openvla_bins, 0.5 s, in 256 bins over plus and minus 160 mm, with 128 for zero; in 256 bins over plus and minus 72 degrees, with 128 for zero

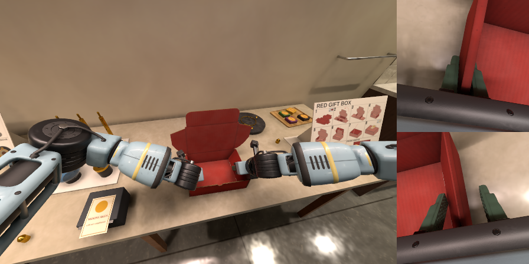R 193 163 610, -10 28 95, 99 -9 13, 51. L -44 201 596, -5 33 94, 99 -11 10, 13. Base. Head 0 42. Camera 568, 0 -74 -67

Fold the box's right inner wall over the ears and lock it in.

132 128 129 128 128 128 1 128 128 128 128 128 128 31 128 128 128 128 128
